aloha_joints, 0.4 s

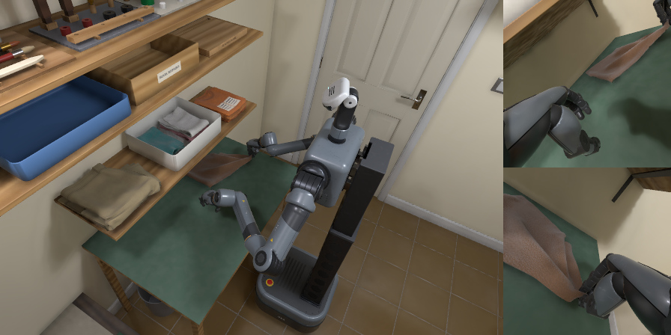R joints 2 43 -37 104 -3 -61 71, 529 -277 69, 6 -2 -100, 94 -34 6, 1, tips 16 32 123, 24 49 124, 6 49 125, -13 48 121. L joints -2 56 -33 124 24 -49 31, 483 212 136, 5 -3 -100, -93 37 -5, 45, tips 17 -16 123, 26 -78 124, 6 -78 124, -15 -78 121. Torso joints 747. Base. Camera -58 998 1365, 29 -64 -71, -88 -47 7
[-0.033, 0.981, -0.569, 2.157, 0.417, -0.852, 0.550, 0.47, 0.017, -0.016, 0.123, 0.026, -0.078, 0.124, 0.006, -0.078, 0.124, -0.015, -0.078, 0.121, 0.043, 0.746, -0.637, 1.809, -0.055, -1.061, 1.239, 0.01, 0.016, 0.032, 0.123, 0.024, 0.049, 0.124, 0.006, 0.049, 0.125, -0.013, 0.048, 0.121, 0.747, 0.000, 0.000, 0.000]

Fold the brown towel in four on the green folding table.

[-0.034, 0.981, -0.569, 2.157, 0.416, -0.852, 0.550, 0.47, 0.017, -0.016, 0.123, 0.026, -0.078, 0.124, 0.006, -0.078, 0.124, -0.016, -0.078, 0.121, -0.061, 0.811, -0.574, 1.864, -0.052, -1.023, 1.253, 0.00, 0.021, 0.064, 0.109, 0.022, 0.029, 0.114, 0.006, 0.037, 0.119, -0.013, 0.047, 0.121, 0.747, 0.000, 0.000, 0.000]
